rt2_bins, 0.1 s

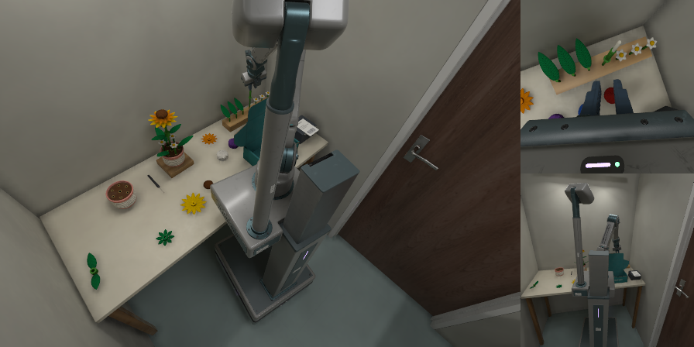R 561 -211 247, 39 -21 -90, -11 -98 18, 18. Base. Camera -379 415 1019, 48 -38 -79, -54 -84 8

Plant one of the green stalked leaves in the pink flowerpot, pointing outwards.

0 129 135 109 135 127 111 213 128 128 128
